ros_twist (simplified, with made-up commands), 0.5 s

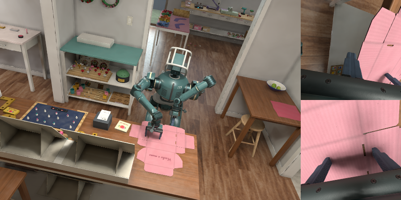R 572 -98 15, 0 1 -100, -1 -100 -1, 100. L 378 51 4, 44 -1 -90, 90 -1 44, 0. Base. Camera 1758 -165 1233, -80 0 -59, -12 98 16

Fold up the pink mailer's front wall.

right_twist: {linear: {x: 0.000, y: 0.000, z: -0.011}, angular: {x: 0.00, y: 0.00, z: 0.00}}
right_gripper: {position: 0.100}
left_twist: {linear: {x: 0.035, y: -0.003, z: 0.041}, angular: {x: 0.00, y: -0.03, z: 0.00}}
left_gripper: {position: 0.000}
cmd_vel: {linear: {x: 0.000, y: 0.000}, angular: {z: 0.000}}
